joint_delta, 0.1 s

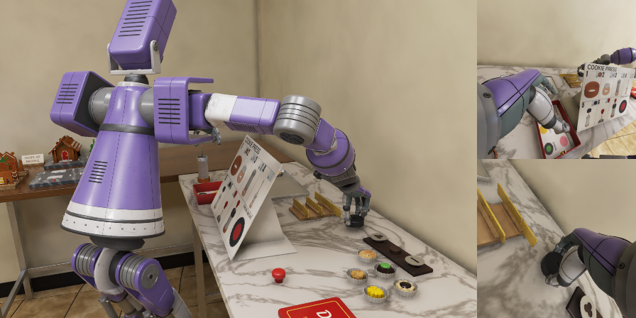R joints 102 101 -121 95 -119 19 -143, 335 -578 33, 0 -1 -100, 94 -34 0, 51, tips 15 14 124, 24 80 125, 6 80 125, -10 40 62. L joints 75 32 -50 79 112 -79 -4, 463 26 213, -63 -43 -65, -56 83 1, 51, tips 15 -2 125, 15 -91 126, 6 -43 74, -10 -40 66. Torso joints 491. Base. Camera -842 -791 559, 85 45 -26, 45 -89 -4

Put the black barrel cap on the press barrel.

R488539582538567565420485t501520497i499489499m500490498r500500497 L500500500500500500500501t500501500i500500500m500500500r500500500 B500500500
